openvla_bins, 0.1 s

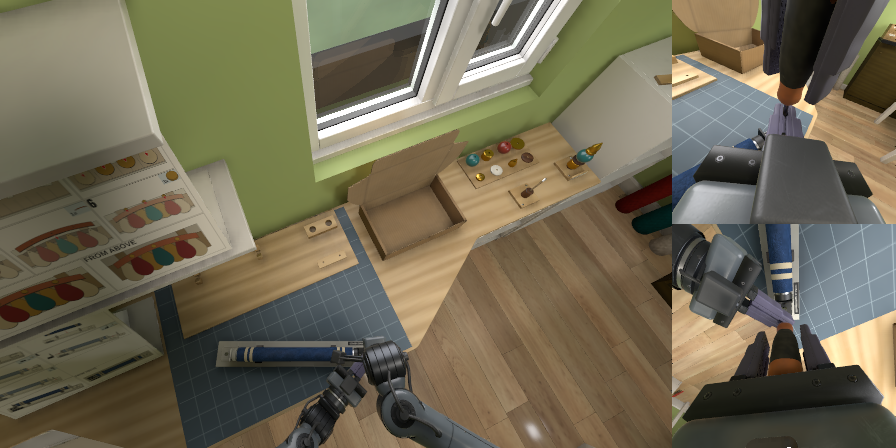R 92 341 755, 0 36 93, -11 -93 36, 45. L 90 364 814, 66 -60 46, 74 63 -24, 5. Base. Head 0 69. Camera 988, 0 -36 -93

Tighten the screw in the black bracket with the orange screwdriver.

128 128 128 128 114 91 111 128 128 128 128 128 128 0 128 128 128 128 128
